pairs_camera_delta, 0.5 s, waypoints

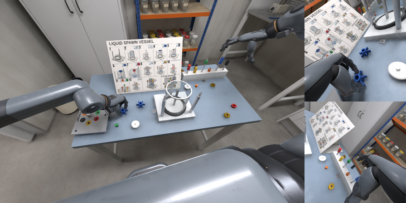R 443 -240 566, -1 60 80, -64 -62 46, 96, tips 17 -31 110, 31 124 111, 6 125 112, -20 124 109. L -166 44 587, 0 59 81, -41 74 -54, 16, tips 17 -23 124, 25 -67 125, 6 -43 75, -13 -40 66. Base. Head -15 54. Camera 532, 0 -59 -81

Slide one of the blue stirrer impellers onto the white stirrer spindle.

R: position x=+0 y=+0 z=+0 rotation rx=+0.0 ry=-0.2 rz=-0.3 thumb thumb_x=+0 thumb_y=+0 thumb_z=+0 index index_x=+0 index_y=+0 index_z=+0 middle middle_x=+0 middle_y=+1 middle_z=+0 ring ring_x=+0 ring_y=+0 ring_z=+0 | L: position x=+0 y=+5 z=+5 rotation rx=-0.3 ry=+0.5 rz=+0.5 grip=-16 thumb thumb_x=+0 thumb_y=-7 thumb_z=+0 index index_x=+0 index_y=+8 index_z=+0 middle middle_x=+0 middle_y=-1 middle_z=+0 ring ring_x=+0 ring_y=-1 ring_z=-1
